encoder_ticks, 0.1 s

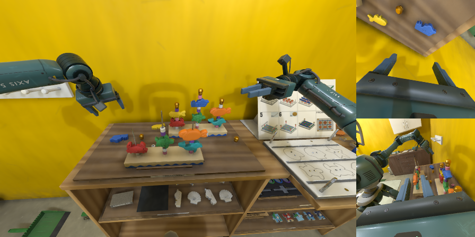R joints 83 52 -60 58 -24 99 -73, 511 -271 272, -14 98 -15, 99 15 0, 27. L joints 121 48 -111 95 -95 71 -112, 584 263 183, 53 5 -84, -31 94 -14, 94. Torso joints 278. Base. Camera 119 -4 409, 86 -4 -52, -5 -100 0
2991,2643,1364,2707,1779,3174,1214,27,3430,2590,788,3127,971,2857,775,94,278,0,0,2048

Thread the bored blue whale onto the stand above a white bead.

2992,2643,1364,2706,1779,3175,1215,27,3383,2594,751,3150,930,2803,724,94,277,0,0,2048
